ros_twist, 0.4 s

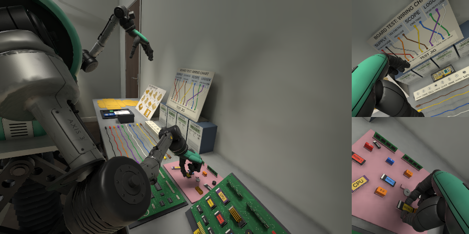R 474 -196 49, 0 -2 -100, 99 -16 0, 4, tips 15 32 124, 16 59 126, 7 43 73, -10 40 65, -21 39 58. L 451 264 498, -1 0 -100, -100 0 1, 96, tips 15 12 123, 21 -106 124, 4 -106 125, -13 -107 122, -28 -104 102. Base. Camera 79 -610 478, 56 77 -31, 82 -57 9

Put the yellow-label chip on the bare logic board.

right_twist: {linear: {x: -0.174, y: 0.135, z: 0.036}, angular: {x: 0.00, y: -0.01, z: 0.02}}
right_gripper: {position: 0.001}
right_thumb: {thumb_x: 0.000, thumb_y: 0.000, thumb_z: 0.000}
right_index: {index_x: 0.000, index_y: 0.000, index_z: 0.000}
right_middle: {middle_x: 0.000, middle_y: 0.000, middle_z: 0.000}
right_ring: {ring_x: 0.000, ring_y: 0.000, ring_z: 0.000}
right_little: {little_x: 0.000, little_y: 0.000, little_z: 0.000}
left_twist: {linear: {x: 0.000, y: 0.000, z: 0.000}, angular: {x: 0.00, y: 0.00, z: 0.00}}
left_gripper: {position: 0.096}
left_thumb: {thumb_x: 0.000, thumb_y: 0.000, thumb_z: 0.000}
left_index: {index_x: 0.000, index_y: 0.000, index_z: 0.000}
left_middle: {middle_x: 0.000, middle_y: 0.000, middle_z: 0.000}
left_ring: {ring_x: 0.000, ring_y: 0.000, ring_z: 0.000}
left_little: {little_x: 0.000, little_y: 0.000, little_z: 0.000}
cmd_vel: {linear: {x: 0.000, y: 0.000}, angular: {z: 0.000}}
